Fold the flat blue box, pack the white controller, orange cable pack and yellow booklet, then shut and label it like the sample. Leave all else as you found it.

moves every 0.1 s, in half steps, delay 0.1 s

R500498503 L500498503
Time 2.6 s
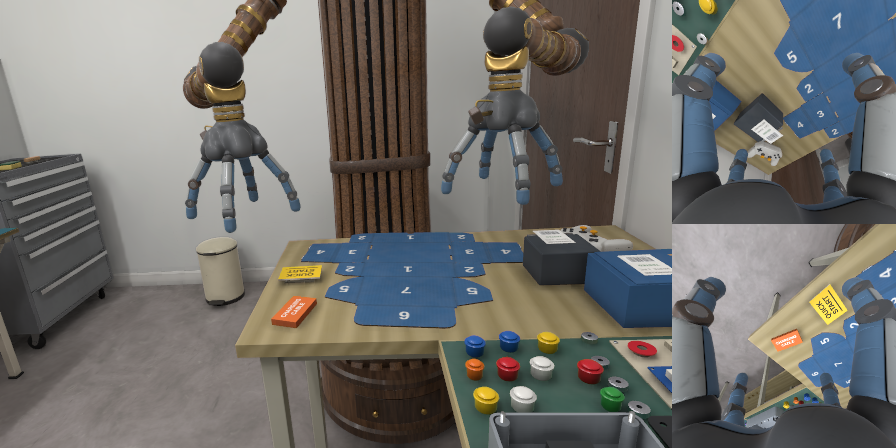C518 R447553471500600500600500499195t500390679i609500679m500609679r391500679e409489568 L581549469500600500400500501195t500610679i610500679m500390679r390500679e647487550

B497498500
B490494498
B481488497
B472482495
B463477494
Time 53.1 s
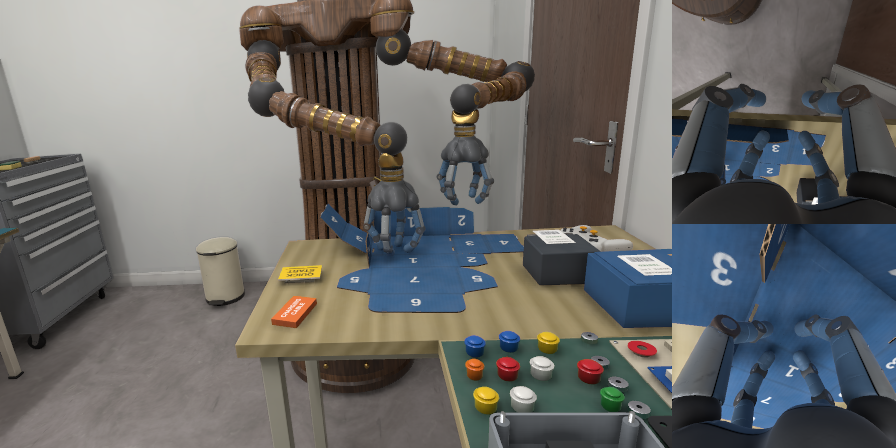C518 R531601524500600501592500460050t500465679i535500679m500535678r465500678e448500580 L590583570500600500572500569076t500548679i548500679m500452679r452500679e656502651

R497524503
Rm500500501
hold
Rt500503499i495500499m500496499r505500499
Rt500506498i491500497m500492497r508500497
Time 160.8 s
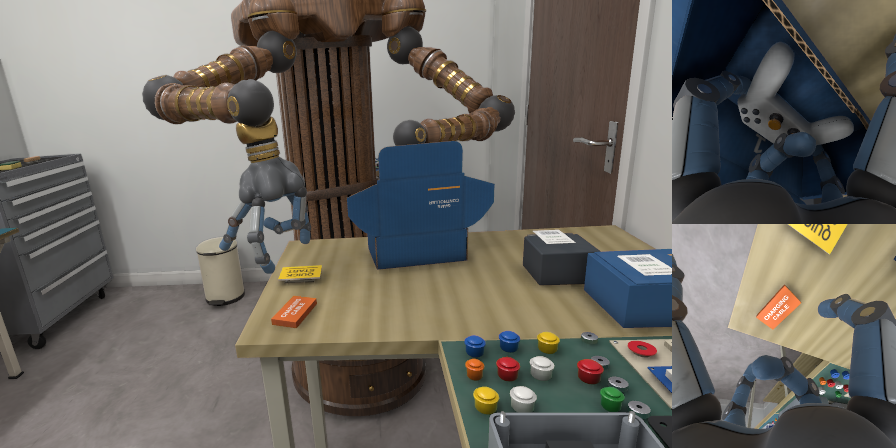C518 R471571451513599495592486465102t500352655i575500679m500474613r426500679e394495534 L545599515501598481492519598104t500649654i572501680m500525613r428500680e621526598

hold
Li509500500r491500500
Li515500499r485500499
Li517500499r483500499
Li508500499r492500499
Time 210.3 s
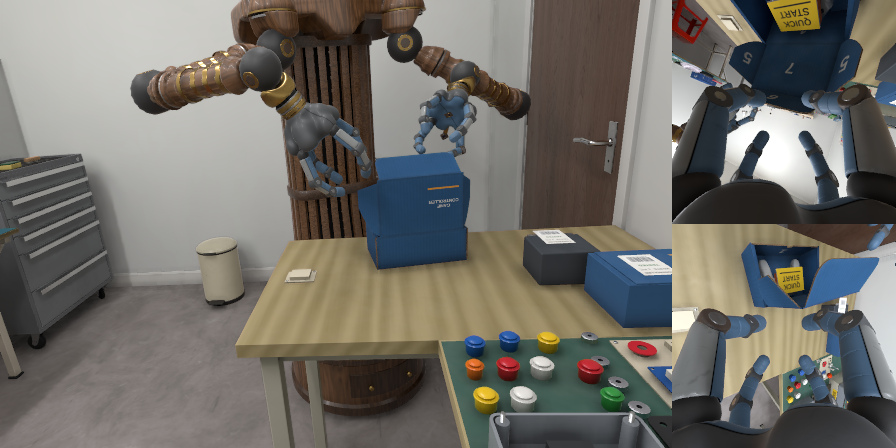C518 R505544488556581519562475426076t500453679i547500679m500548679r453500679e384491540 L563535526456555428559577523076t500548679i548500679m500452679r452500679e657525654

R520510507 L593480488521500503500e547408498
Re507494492 L578486481524500503500
L546498471530500505500
L520510465534500506500
L507516461536500505500
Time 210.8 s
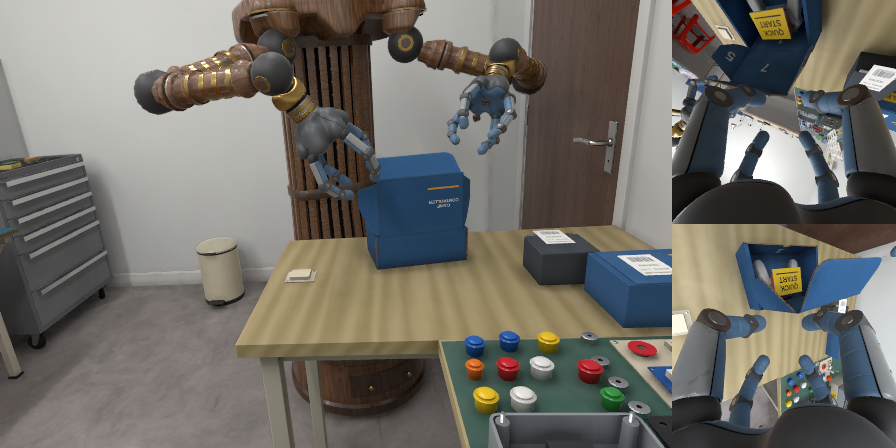C518 R509546489556581519562475426076t500453679i547500679m500548679r453500679e386491539 L583533521454568443556572541076t500548679i548500679m500452679r452500679e667503652

L504516459536500505500
L503518460536498505500
L503518463536498505500
L503518463534500506500e466474414
L503518460534500506500e460476415
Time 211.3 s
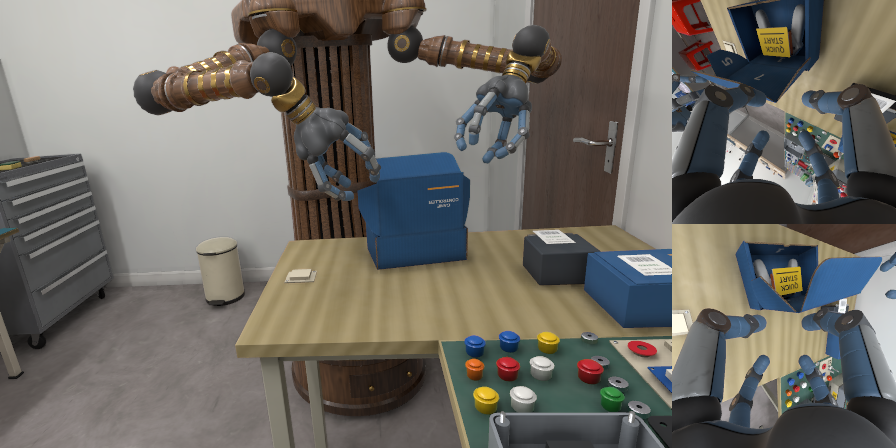C518 R509546489556581519562475426076t500453679i547500679m500548679r453500679e386491539 L584538510449581470552557564076t500548679i548500679m500452679r452500679e662494629

L504518461536498505500e453478411
L503520463536498505500e446480410
L503518460534498506500
L503518463533498505500
L504516471527500502500
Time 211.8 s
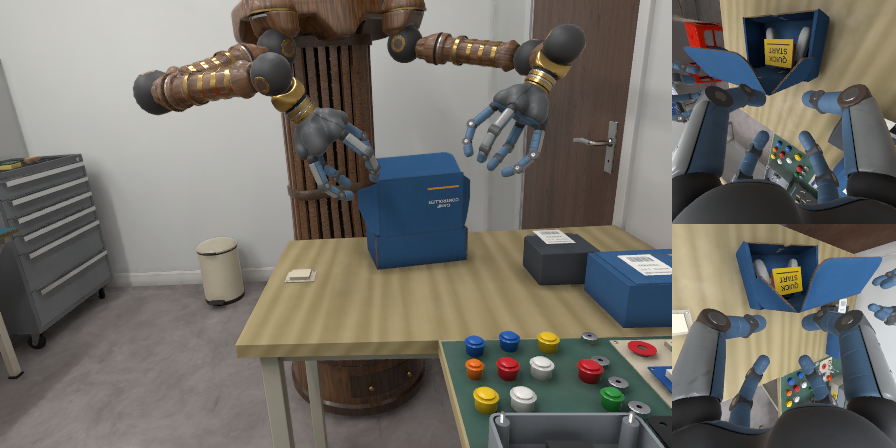C518 R509546489556581519562475426076t500453679i547500679m500548679r453500679e386491539 L585544500444583498548535581076t500548679i548500679m500452679r452500679e650488606

L503510479519500503500
L502504491510498501500
L502500501
L503498505498500499500
hold
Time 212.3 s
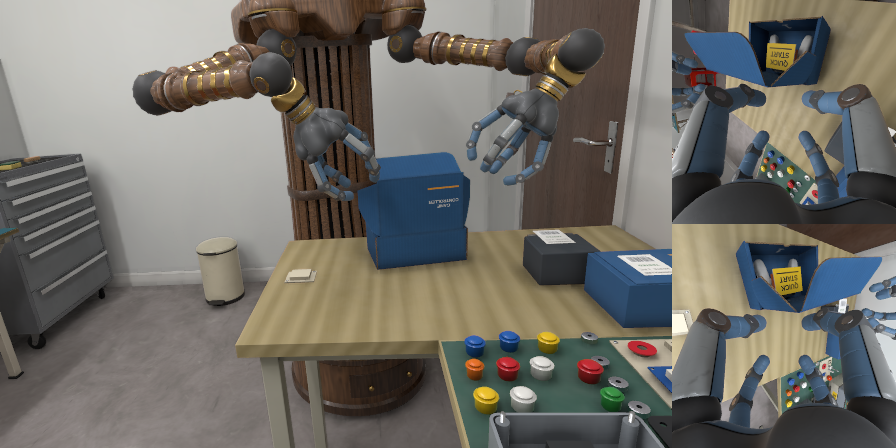C518 R509546489556581519562474426076t500453679i547500679m500548679r453500679e386491539 L585546496442581508547525585076t500548679i548500679m500452679r452500679e639487594

R502502504 L500502503
R506514508501500496500 L493514508500498506500
R511526512502502491500 L488526514499498510500
R515530516502502489500 L486532517499498513500
R517526520502502486500 L484528518499498513500e498534509
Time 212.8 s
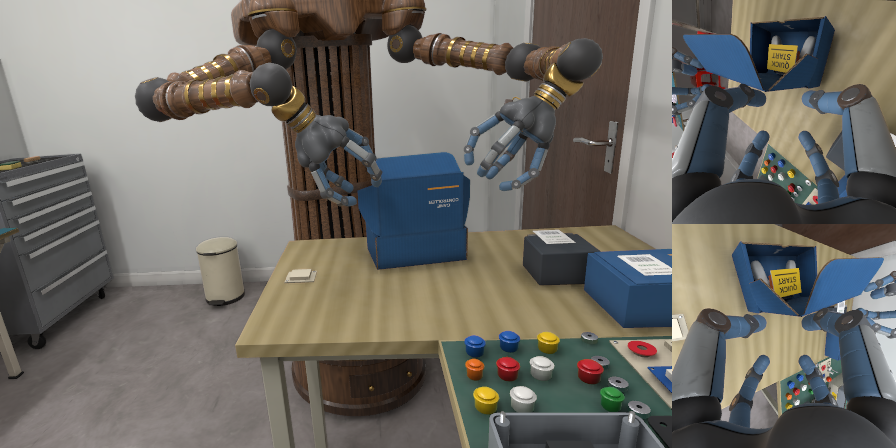C518 R510550490559578519560473425076t500453679i547500679m500548679r453500679e386495541 L583550497438578508545528585076t500548679i548500679m500452679r452500679e640490596

R517514520500502484500 L481516518500496516500e501528511
R514500520500502484500 L483500517498496517500
R515494519500502484500 L483494517498498517500
R520494517500504484500 L483494514500498516500
R521496513502504486500 L482496511498496514500
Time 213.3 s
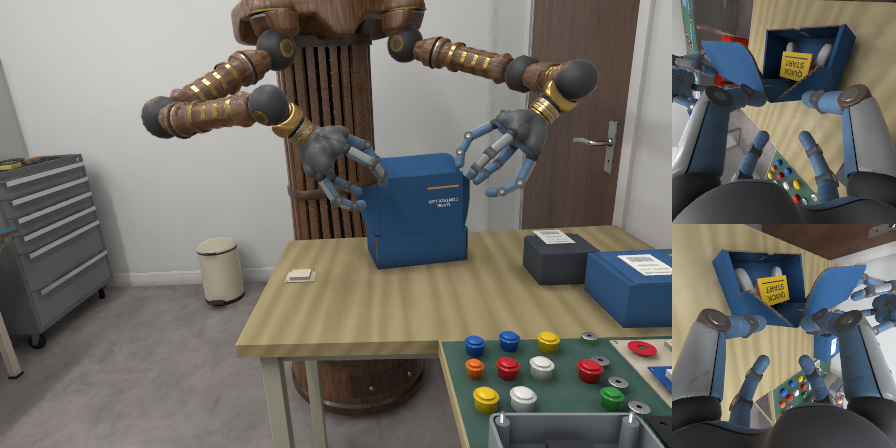C518 R515552495571568519554465424076t500453679i547500678m500548679r453500679e384507547 L577552501427568505539534586076t500548679i547500679m500452679r452500679e642499601

R519496511502502486500 L481496510498496514500
R525498514501502490500 L474498509499498513500
R529498515501502493500e514514496 L471498509499500507500
R519498511 L479498508
R508498507 Lt500499500
